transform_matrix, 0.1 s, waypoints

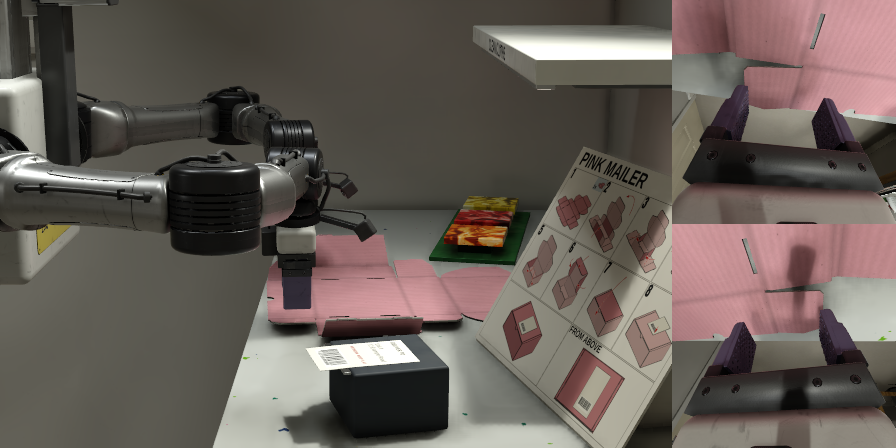R 448 -69 54, 0 9 -100, 8 -99 -9, 74. L 426 185 54, 1 -9 -100, 8 -99 9, 74. Base. Camera 528 -1614 502, -1 97 -22, 100 1 0
right matrix: 0.997 0.083 -0.004 0.448 0.083 -0.993 0.086 -0.069 0.003 -0.086 -0.996 0.054; gripper: 0.074
left matrix: 0.997 0.083 0.008 0.426 0.083 -0.993 -0.086 0.185 0.001 0.086 -0.996 0.054; gripper: 0.074
base: 0.000 0.000 0.000

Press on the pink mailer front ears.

right matrix: 0.996 0.090 0.000 0.449 0.090 -0.993 0.072 -0.084 0.006 -0.071 -0.997 0.037
left matrix: 0.997 0.079 0.004 0.425 0.079 -0.994 -0.073 0.201 -0.002 0.073 -0.997 0.037
